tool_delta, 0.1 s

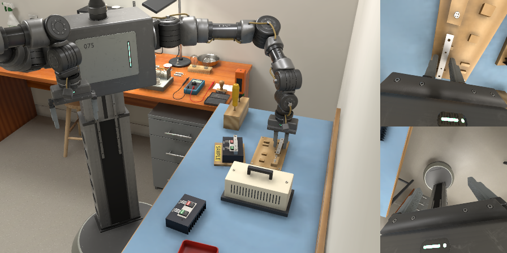R -364 633 1079, 0 100 0, -91 0 -42, 110. L 351 912 1334, 0 100 0, -94 0 35, 27. Base. Camera 941, -1 52 85, 100 1 0

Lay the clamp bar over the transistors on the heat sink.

R500500500 L500500499500500500481 B500500500
